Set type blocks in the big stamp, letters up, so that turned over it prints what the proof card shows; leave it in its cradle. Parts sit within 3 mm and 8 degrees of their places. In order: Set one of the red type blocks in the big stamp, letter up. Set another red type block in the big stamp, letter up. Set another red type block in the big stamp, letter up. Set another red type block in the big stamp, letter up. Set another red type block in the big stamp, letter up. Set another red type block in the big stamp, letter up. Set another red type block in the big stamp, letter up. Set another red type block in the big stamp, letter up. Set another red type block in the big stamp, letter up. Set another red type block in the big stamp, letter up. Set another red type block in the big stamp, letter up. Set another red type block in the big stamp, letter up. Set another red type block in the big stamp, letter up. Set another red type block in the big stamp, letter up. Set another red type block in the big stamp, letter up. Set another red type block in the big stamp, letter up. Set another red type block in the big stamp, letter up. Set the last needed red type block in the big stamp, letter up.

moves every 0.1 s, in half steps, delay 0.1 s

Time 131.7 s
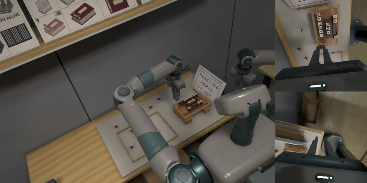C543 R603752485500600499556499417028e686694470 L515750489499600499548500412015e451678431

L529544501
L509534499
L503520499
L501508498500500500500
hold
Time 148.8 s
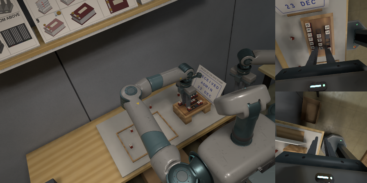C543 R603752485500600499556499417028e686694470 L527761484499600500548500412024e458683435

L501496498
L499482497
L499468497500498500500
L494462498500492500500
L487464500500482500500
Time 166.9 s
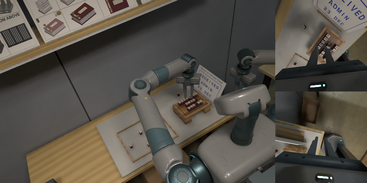C543 R603752485500600499556499417028e686694470 L532755496500600499598500481025e469677439

L464524575502364501500
L464532575502364501503
L465536573502366501500
L465538571502366501500
L466538569501370503500
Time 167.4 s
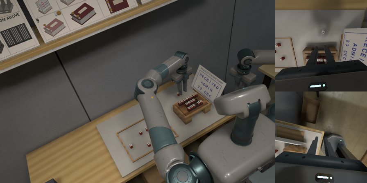C543 R603752485500600499556499417028e686694470 L524761513501600499568500573028e479683443

L467538565501376503500
L476538551501400503500
L482536536502428501500
L490528520502458501500
L493516508
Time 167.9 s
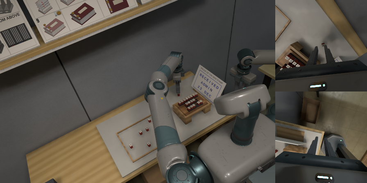C543 R603752485500600499556499417028e686694470 L519768524501600499503501600028e489691445

L497508501502492501500
hold
hold
hold
hold
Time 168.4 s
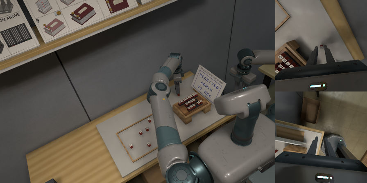C543 R603752485500600499556499417028e686694470 L519770525500600500497500600028e490692445

hold
hold
hold
L499496496
L498496493
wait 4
L501486496500512500500
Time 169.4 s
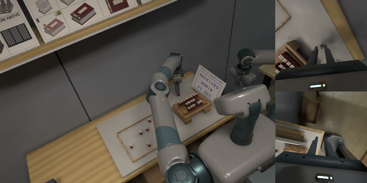C543 R603752485500600499556499417028e686694470 L519770525500600500497500600028e489691445

L502474494500524500500
L504468495500534500500
L504472493500538500513
L502482492500530500500
L502492494500518500510
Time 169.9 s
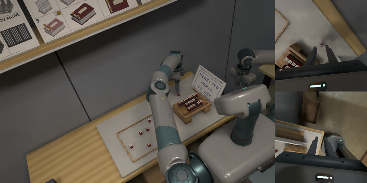C543 R603752485500600499556499417028e686694470 L519766525500600499517501599041e489689445

L499498496
hold
hold
hold
L497502497502486501478
L496506499502474501500
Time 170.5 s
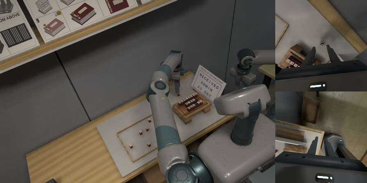C543 R603752485500600499556499417028e686694470 L519766525500600499520501598050e489689445

L494516500500464500500
L495522503500464500500
L496520501500474500500
L496514499500484500500
hold
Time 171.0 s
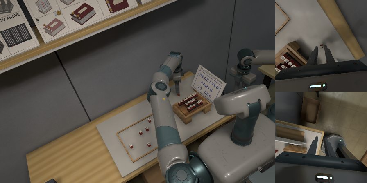C543 R603752485500600499556499417028e686694470 L519769526500600499500501600028e490692445

hold
hold
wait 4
L501512496
L503528497
L503540497500498500500
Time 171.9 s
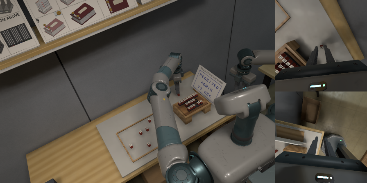C543 R603752485500600499556499417028e686694470 L519771526500600499498501600028e491693446

L501542498
L501532496
L499518496
hold
L499502496502500501481
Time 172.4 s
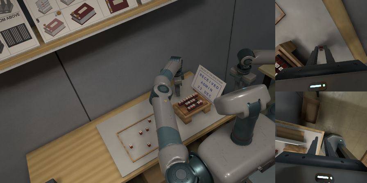C543 R603752485500600499556499417028e686694470 L519778526500600499497501600028e492697446

hold
hold
hold
L499496496
L499484496500502500500
L502466492501508498500
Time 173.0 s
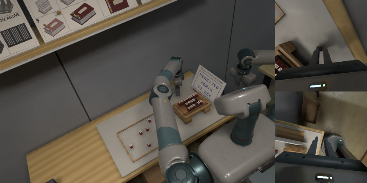C543 R603752485500600499556499417028e686694470 L519778526500600500497500600015e491697446

L507446485501528498500
L514434475500554500500
L525432462500584500500
L534438452500608500500
L538444447498622499500
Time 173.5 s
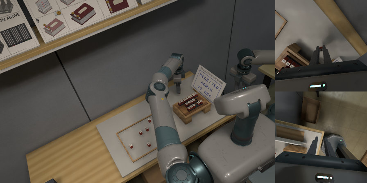C543 R603752485500600499556499417028e686694470 L522768522500600500528500596015e486688445

L538446445498630499500
L538450445498632499500
L540450445501634498500
L543456442499634497500
L544460440500634500500
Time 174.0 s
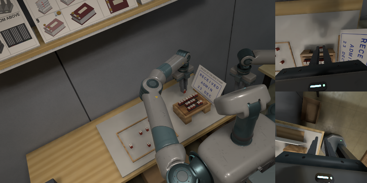C543 R603752485500600499556499417028e686694470 L530758512500600500592500539015e480681443

L544466438500632500500
L547472437500632500500
L547476435498634499500
L545480437498632499500e497492497
L541492442498618499500
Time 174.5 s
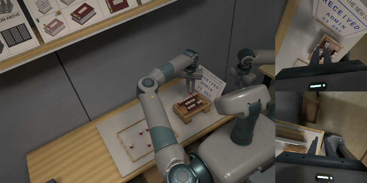C543 R603752485500600499556499417028e686694470 L539752501500600500587501451015e477678441

L534506450498598499500
L523524465498566499500
L515534479500538500500
L505530489
L502520494
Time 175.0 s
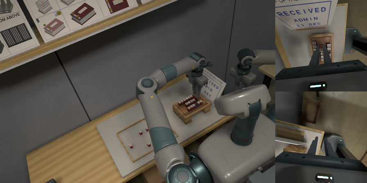C543 R603752485500600499556499417028e686694470 L544755493500600500550500413015e477680442

hold
hold
hold
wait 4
L498498499
hold
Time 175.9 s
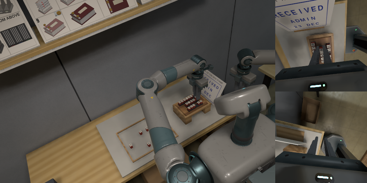C543 R603752485500600499556499417028e686694470 L545757493500600500549500413015e477681442

hold
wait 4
L499500496
L500502494
L500504494
L499506496
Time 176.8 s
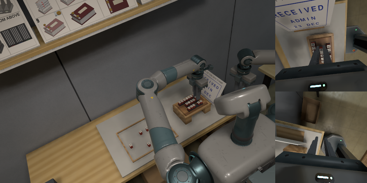C543 R603752485500600499556499417028e686694470 L545758493500600500549500413015e477681442

L499508496
L499512497
L499512497
L499512497
L499508497
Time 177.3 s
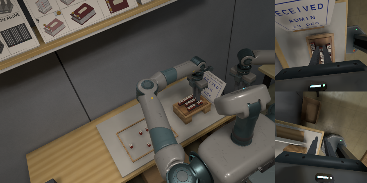C543 R603752485500600499556499417028e686694470 L545760493500600500549500413015e477683442

hold
hold
L499502497500502500515
L499502497500502500507
hold
hold
